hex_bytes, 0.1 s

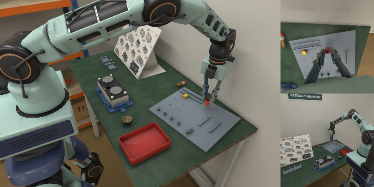R 285 557 672, 1 100 1, 72 0 -69, 23. Base. Camera 635, -2 62 79, 100 3 0

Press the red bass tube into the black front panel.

7736DA782823803718FFD800800800
